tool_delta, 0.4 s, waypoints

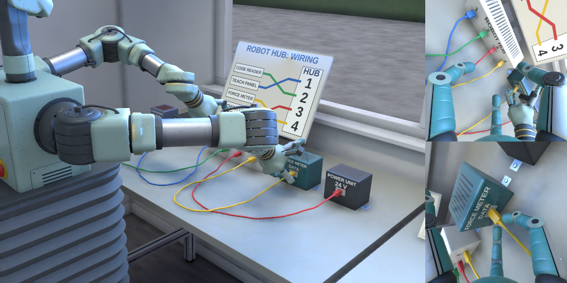R 236 635 1335, 52 69 50, -49 73 -49, 83, tips 0 -110 130, 16 12 143, -15 12 143. L 22 513 1414, 48 74 48, 53 -68 51, 84, tips 0 50 147, 43 -25 146, -43 -25 146. Base. Camera 692, 0 37 93, 100 0 0

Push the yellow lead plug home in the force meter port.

R500501499500500500509t500501501i508502503m492502503 L500500499t500499500i500500500m500500500
